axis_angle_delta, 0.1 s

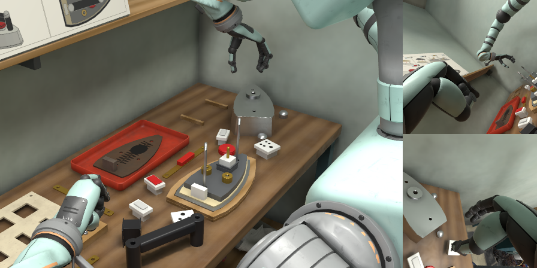R 525 -404 188, -2 1 -100, -68 -74 0, 48, tips 13 9 104, 20 69 106, 5 70 105. L 451 131 166, 33 -78 -53, -20 49 -85, 0, tips 18 -37 67, 15 -39 104, 5 -37 62. Base. Camera -43 596 650, 50 -72 -49, -82 -58 3

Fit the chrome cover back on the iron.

right position: 2.2 -5.6 -0.5; rotation: -0.03 -0.06 1.00 15.0; gripper: 4.8; thumb: 0.0 0.0 0.0; index: 0.0 0.0 0.0; middle: 0.0 0.0 0.0
left position: 0.0 0.0 0.0; thumb: 0.0 0.0 0.0; index: 0.0 -0.1 0.1; middle: 0.0 0.0 0.0
base: 0.0 0.0 0.0
